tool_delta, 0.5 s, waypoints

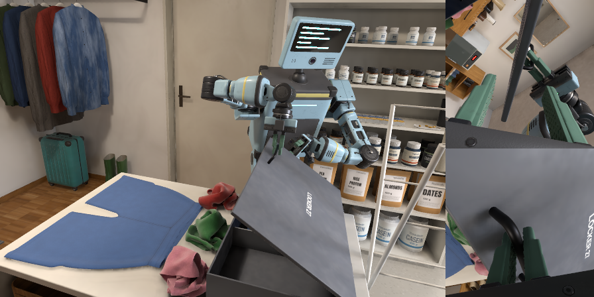R 211 370 990, -8 97 -25, 95 0 -30, 10. L 307 423 1152, -51 -13 -85, 50 -85 -17, 54. Base. Camera 1467, 1 35 94, 100 -4 0

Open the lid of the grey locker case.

R497497497500499501497 L498501541499501500491 B500500500
